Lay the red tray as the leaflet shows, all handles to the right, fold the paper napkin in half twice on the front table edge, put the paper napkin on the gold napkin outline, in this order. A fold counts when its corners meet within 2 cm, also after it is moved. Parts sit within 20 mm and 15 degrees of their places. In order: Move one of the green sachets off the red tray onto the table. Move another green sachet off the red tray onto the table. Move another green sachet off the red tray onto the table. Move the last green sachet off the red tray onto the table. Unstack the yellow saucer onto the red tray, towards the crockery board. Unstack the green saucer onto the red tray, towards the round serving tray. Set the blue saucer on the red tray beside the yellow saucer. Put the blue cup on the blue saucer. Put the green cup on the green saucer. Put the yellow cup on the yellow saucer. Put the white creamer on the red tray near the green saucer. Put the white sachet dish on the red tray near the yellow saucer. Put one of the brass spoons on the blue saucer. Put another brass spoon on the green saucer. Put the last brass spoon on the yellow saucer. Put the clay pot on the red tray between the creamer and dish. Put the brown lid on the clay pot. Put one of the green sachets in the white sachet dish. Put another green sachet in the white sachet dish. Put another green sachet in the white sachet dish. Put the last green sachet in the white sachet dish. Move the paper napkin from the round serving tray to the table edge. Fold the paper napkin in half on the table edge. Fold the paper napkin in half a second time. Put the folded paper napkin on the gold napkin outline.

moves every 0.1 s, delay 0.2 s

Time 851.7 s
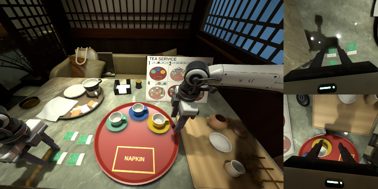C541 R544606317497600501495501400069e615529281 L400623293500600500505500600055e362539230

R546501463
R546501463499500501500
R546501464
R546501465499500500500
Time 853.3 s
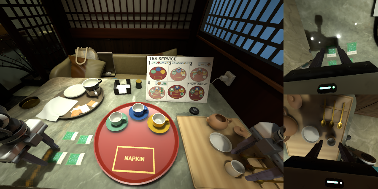C541 R590612281493600500495500400069e637542219 L400623293500600500505500600055e362539230

R501525500
R500520500
R499514500501500500471
R500507500
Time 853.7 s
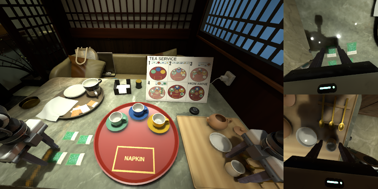C541 R591622281493600500495499400069e637541220 L400623293500600500505500600055e362539230

R500502500
hold
hold
R500500500
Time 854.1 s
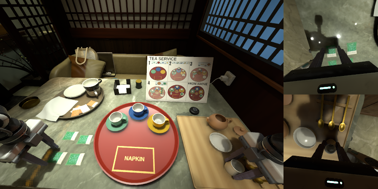C541 R590624281493600501495500400046e637541220 L400623293500600500505500600055e362539230

R499498500500500500493
R493490502500500500504
R484481504
R467483507
R451491510
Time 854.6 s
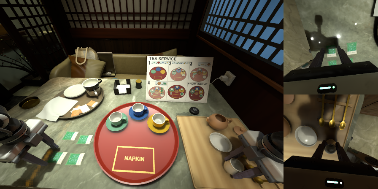C541 R587620282493600501495501400046e638541223 L400623293500600500505500600055e362539230

R444496512
R443499512e482486573
R442500512e475486573
R443499513e465490570
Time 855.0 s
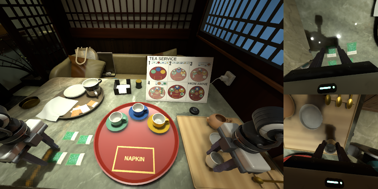C541 R564617286494600500495500400046e633536253 L400623293500600500505500600055e362539230

R442500512e460493564
R442500512
R442500512
R443500512
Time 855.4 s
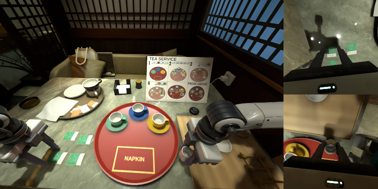C541 R538618292494600500495500400046e615533282 L400623293500600500505500600055e362539230

R443500513e447500535
R443500513e445499529
R443499514
R443499513500500501500
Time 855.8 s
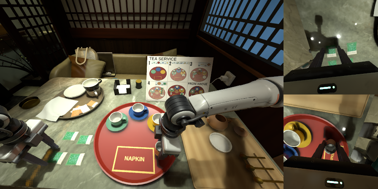C541 R513618297494600500495500400046e590533299 L400623293500600500505500600055e362539230

R443500513
R443500513
R443500514
R444501513
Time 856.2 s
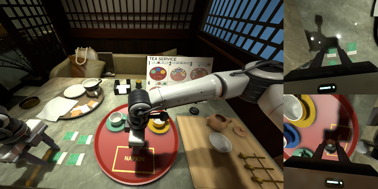C541 R488618302494600500495499400046e565536305 L400623293500600500505500600055e362539230

R450503512
R457504511
R470508509
R483512506
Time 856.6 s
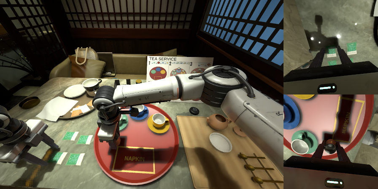C541 R465619307494600500495499400046e543539303 L400623293500600500505500600055e362539230

R493509504
hold
hold
hold
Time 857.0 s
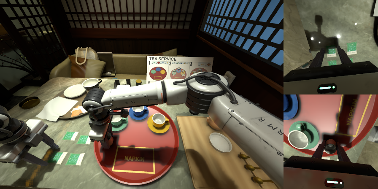C541 R460622308493600500495500400046e538541302 L400623293500600500505500600055e362539230

hold
R501505501
R501510501500500500518
R500508500
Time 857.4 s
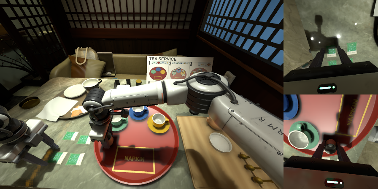C541 R461623308493600500495500400046e539542302 L400623293500600500505500600055e362539230

hold
hold
R500498500
R500485500
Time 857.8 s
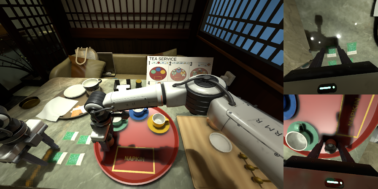C541 R461625308493600500495500400064e538543302 L400623293500600500505500600055e362539230

R501469500
R504455500
R507447500500501500500
R517446500500504500500
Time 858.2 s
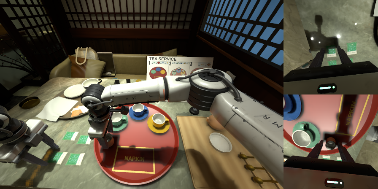C541 R461613308493600500495500400064e540536302 L400623293500600500505500600055e362539230

R528450500499507499540
R541462500499509499540
R552475500500510499540
R558487500499511498535
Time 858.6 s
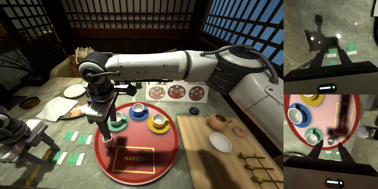C541 R473592308493600501486500401075e553525304 L400623293500600500505500600055e362539230

R560496500499511498500e555493494
R560500500499510499500
R561501500499510499500
R561501500499511498500
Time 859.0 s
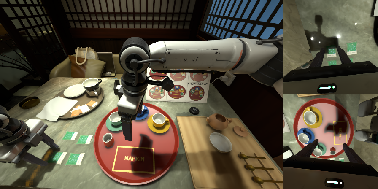C541 R499587308494600502470500405110e578521301 L400623293500600500505500600055e362539230

R561501500499511498500
R561501500499510498500
R561501500499510498500
R561501500499510499500e546505464
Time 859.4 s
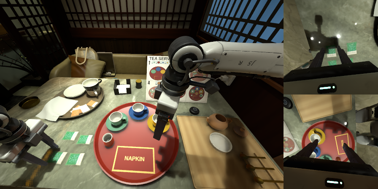C541 R526587308496600502455500411110e602523291 L400623293500600500505499600055e362539230

R561501499499510499500e543505460
R560501499499510498500
R560501500499510498500
R560501500499510499500
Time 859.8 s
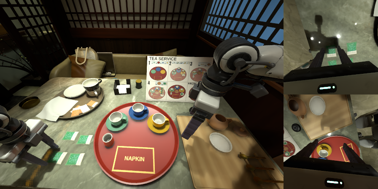C541 R552588308497600502442500419110e621526274 L400623293500600501505499600055e362539230

R560504500499511499500
R557513500499511498500
R552524500499510498500
R541537500500510499500
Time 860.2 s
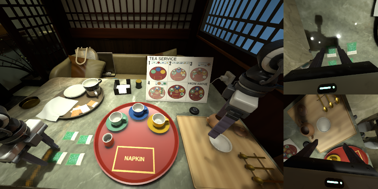C541 R579590308498600501429499429110e632532255 L400623293500600500505499600055e362539230

R531546500500510499500
R519546500500509498500
R509541500500507499500
R504531500500505500500
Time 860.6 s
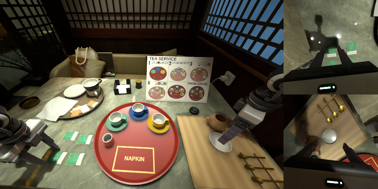C541 R593609308500600500420500440110e635537246 L400623293500600500505500600055e362539230

R502521500500504500500
R500511501
R499504500
hold
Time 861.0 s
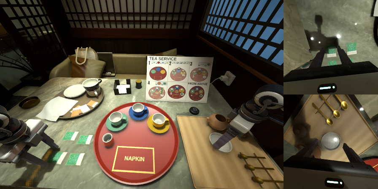C541 R594619308500600500416500445110e635539247 L400623293500600500505500600055e362539230

R500500500
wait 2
R500508499
R500515497e500499502
R500515498
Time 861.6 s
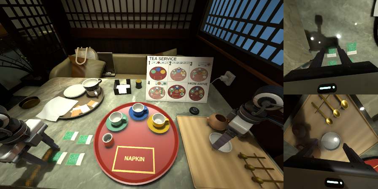C541 R594620308500600500416500445110e635539247 L400623293500600500505500600055e362539230

R500511500
R500508499
R500503500500500500476
hold
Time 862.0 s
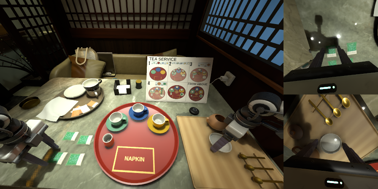C541 R594626307500600500416500445110e635540247 L400624293500600500505500600055e362539230

hold
R499500500
hold
hold
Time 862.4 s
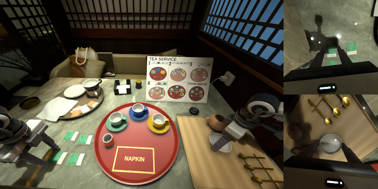C541 R594627307500600500416500445091e635540248 L400624293500600500505500600055e362539230

R500498500500500500493
R498486500500500500504
R494472500
R480466499
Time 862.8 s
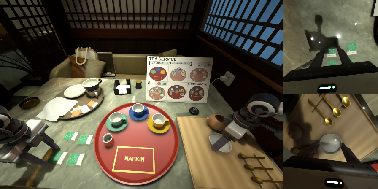C541 R593624307500600500417500445091e635540247 L400624293500600500505500600055e362539230

R464467499
R452477499e489492531 Le500501500
R445488498e484492540
R443495498e480493543
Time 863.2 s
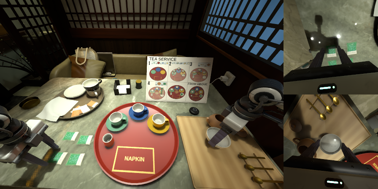C541 R579611307500600500416500445091e633537255 L400624293500600500505500600055e362539230

R442499498e474494545
R442501498e468497546
R443501498e466499543
R443505498
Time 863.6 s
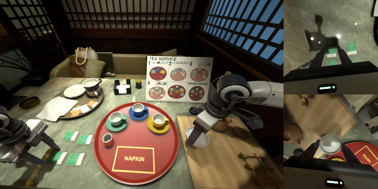C541 R554609306501600500416501445091e621533275 L400623292500600500505500600055e362539230

R446511499
R455519499
R467526499
R482527499
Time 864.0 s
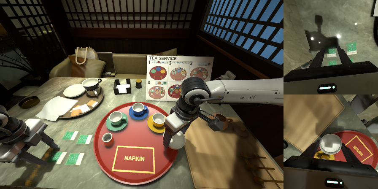C541 R531614305501600500416500445091e603535292 L400622293500600500505500600055e362539230

R493522500
R499513500
hold
hold
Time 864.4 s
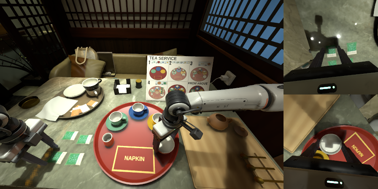C541 R525623305500600500416500445091e598541295 L400622293500600500505500600055e362539230

hold
R501505500
R501510500500500500512
R500508500
hold
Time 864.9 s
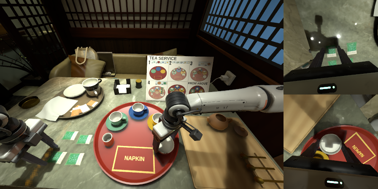C541 R526625305500600500416500445091e599542295 L400622293500600500505500600055e362539230

R500500500
hold
hold
R500498500
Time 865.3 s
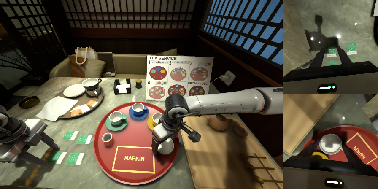C541 R526626305500600500416500445103e599542295 L400622293500600500505500600055e362539230

R501486500
R505473500500500500460e506483497
R520466498500496500460
R535467495500491500460
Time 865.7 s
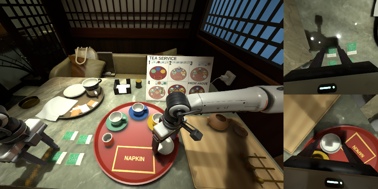C541 R527620305500600500416500445103e600539294 L400623293500600500505500600055e362539230

R547477493500488499460
R553487493500486499461
R557495493499486500500
R557498493499486500500
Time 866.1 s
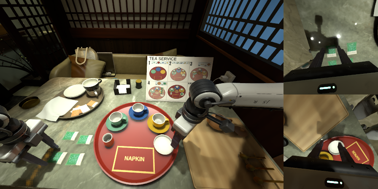C541 R546610302500600501427500431063e617534280 L400623293500600500505500600055e362539230

R557500492500486499500
R557500492500486499500
R557501492500486499500
R557500493500486499500
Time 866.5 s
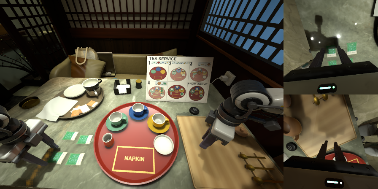C541 R571609299499600500443500418028e633536255 L400623293500600500505500600055e362539230

R558500493500486499500
R557500492500486499500
R557500492499486499500
R557501493499485499500
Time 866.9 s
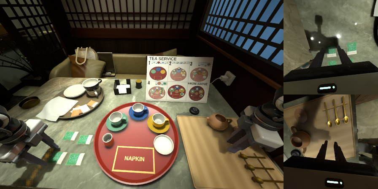C541 R597609296499600501462500408028e638538232 L400623293500600500505500600055e362539230

R556504493500485499500e499506471 Le500500501
R553507493500486499500e498507476
R545513494500488499500
R535518496500490499500
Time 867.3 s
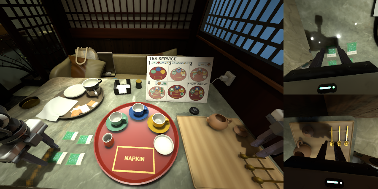C541 R621611293499600500482500402028e637541219 L400623293500600500505499600055e362539230

R521519498500492499500
R509516499500495499500
R503509500
R501503500500499500500
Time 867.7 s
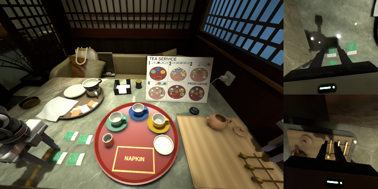C541 R632619291500600500494500400028e637541217 L400623293500600500505500600055e362539230

hold
hold
R499500499500500500487
R500500498
hold
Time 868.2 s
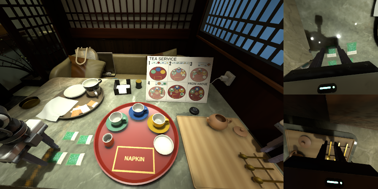C541 R632620291500600500495500400028e637541217 L400623293500600500505500600055e362539230

hold
hold
R499507499500501500500
R499513498
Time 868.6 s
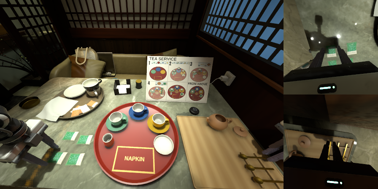C541 R632620291500600500495500400015e637541217 L400623293500600500505500600055e362539230

R500513498
R500510500
R500506500
R500502500501500500485
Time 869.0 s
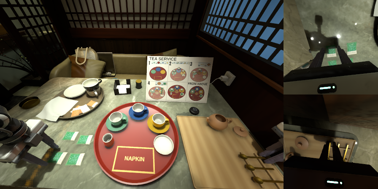C541 R632625290500600500494500400015e637540217 L400623293500600500505500600055e362539230

hold
hold
hold
R500497500
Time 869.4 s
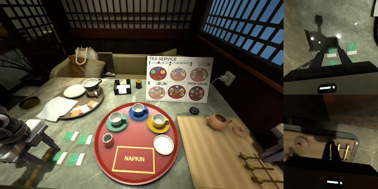C541 R632626290500600500494500400006e637540217 L400623293500600500505500600055e362539230

R499484500
R497468502
R488455505e500503503
R477450509499500500500
